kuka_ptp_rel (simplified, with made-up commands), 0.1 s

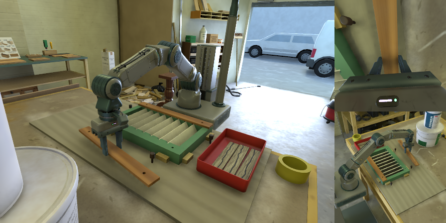R joints -10 55 -8 53 7 72 -80, 734 72 65, 0 1 -100, 99 -12 0, 44. Torso joints 503. Base. Camera 1096 546 463, -76 -52 -40, -58 81 4

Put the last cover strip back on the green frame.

PTP_REL {A1 -0.10, A2 -2.50, A3 0.52, A4 3.66, A5 -0.84, A6 -1.10, A7 -0.24}
GRIP(30.3)
